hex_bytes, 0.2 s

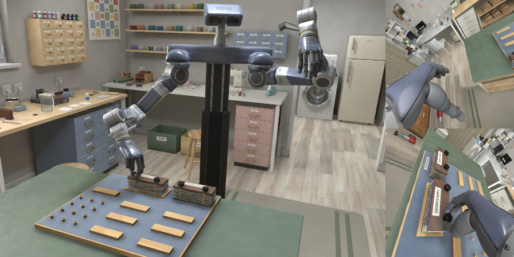R -219 566 1240, 0 100 0, 73 0 -69, 17, tips 15 30 124, 24 62 125, 6 63 126, -10 40 60, -21 39 55. L 433 150 1289, 0 100 0, 7 0 100, 96, tips 15 12 123, 21 -106 124, 4 -106 125, -13 -107 122, -28 -104 102. Base. Camera 1482, 1 29 96, 100 -3 0

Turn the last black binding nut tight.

8028057FF802800D04FA380080080080080080080080080080180C7EE7FA80E7F1800800800800800800000800800800800800800800800800800800800800800800800800800
